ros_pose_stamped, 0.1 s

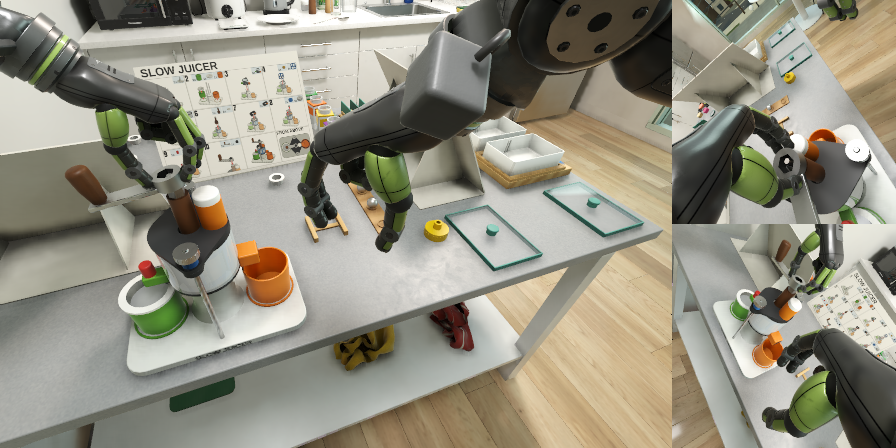R 343 -15 1127, 0 0 -100, 58 82 0, 51, tips 15 14 124, 24 79 125, 7 80 125, -10 40 66, -22 39 60. L 462 214 1108, 0 -1 -100, -43 90 -1, 30, tips 15 -23 125, 23 -67 125, 7 -69 125, -10 -42 56, -22 -42 51. Base. Head 0 41. Camera 106 2 1337, 75 0 -66, 0 -100 0
right_pose: {position: {x: 0.3430, y: -0.0152, z: 1.1271}, orientation: {x: -0.302, y: -0.953, z: 0.000, w: 0.000}}
right_gripper: {position: 0.0508}
right_thumb: {thumb_x: 0.0150, thumb_y: 0.0137, thumb_z: 0.1244}
right_index: {index_x: 0.0235, index_y: 0.0794, index_z: 0.1251}
right_middle: {middle_x: 0.0065, middle_y: 0.0797, middle_z: 0.1254}
right_ring: {ring_x: -0.0102, ring_y: 0.0402, ring_z: 0.0660}
right_little: {little_x: -0.0218, little_y: 0.0390, little_z: 0.0597}
left_pose: {position: {x: 0.4616, y: 0.2145, z: 1.1083}, orientation: {x: 0.219, y: -0.976, z: 0.007, w: 0.002}}
left_gripper: {position: 0.0300}
left_thumb: {thumb_x: 0.0153, thumb_y: -0.0232, thumb_z: 0.1246}
left_index: {index_x: 0.0235, index_y: -0.0668, index_z: 0.1252}
left_middle: {middle_x: 0.0065, middle_y: -0.0695, middle_z: 0.1250}
left_ring: {ring_x: -0.0099, ring_y: -0.0423, ring_z: 0.0561}
left_little: {little_x: -0.0217, little_y: -0.0416, little_z: 0.0506}
base: {forward: 0.0000, left: 0.0000, turn_left: 0.000}
head: {pan: 0.000, tilt: 0.722}

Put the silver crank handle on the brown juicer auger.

right_pose: {position: {x: 0.3430, y: -0.0155, z: 1.1271}, orientation: {x: -0.302, y: -0.953, z: 0.000, w: 0.001}}
right_gripper: {position: 0.0504}
right_thumb: {thumb_x: 0.0149, thumb_y: 0.0138, thumb_z: 0.1243}
right_index: {index_x: 0.0233, index_y: 0.0800, index_z: 0.1251}
right_middle: {middle_x: 0.0065, middle_y: 0.0798, middle_z: 0.1253}
right_ring: {ring_x: -0.0103, ring_y: 0.0403, ring_z: 0.0661}
right_little: {little_x: -0.0210, little_y: 0.0397, little_z: 0.0592}
left_pose: {position: {x: 0.4616, y: 0.2128, z: 1.1071}, orientation: {x: 0.220, y: -0.976, z: 0.005, w: 0.002}}
left_gripper: {position: 0.0153}
left_thumb: {thumb_x: 0.0183, thumb_y: -0.0462, thumb_z: 0.1176}
left_index: {index_x: 0.0224, index_y: -0.0566, index_z: 0.1224}
left_middle: {middle_x: 0.0055, middle_y: -0.0595, middle_z: 0.1210}
left_ring: {ring_x: -0.0099, ring_y: -0.0433, ring_z: 0.0561}
left_little: {little_x: -0.0214, little_y: -0.0416, little_z: 0.0506}
head: {pan: -0.002, tilt: 0.723}
